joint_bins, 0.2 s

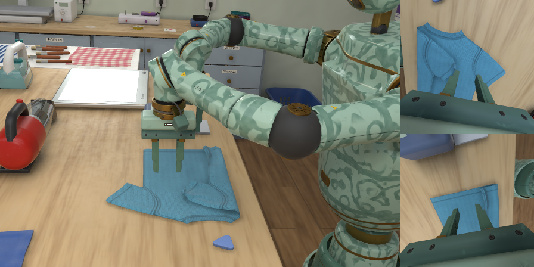R joints 105 25 -92 93 -120 108 -57, 515 -93 964, 0 1 -100, -100 0 0, 38. L joints 98 24 -80 76 128 -122 4, 579 135 968, -1 0 -100, 100 0 -1, 38. Torso joints 271. Base. Camera 627 1027 1433, -12 -91 -40, -99 10 6

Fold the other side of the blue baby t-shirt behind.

128 128 128 129 128 128 128 88 128 129 128 129 128 128 129 87 128 138 136 128
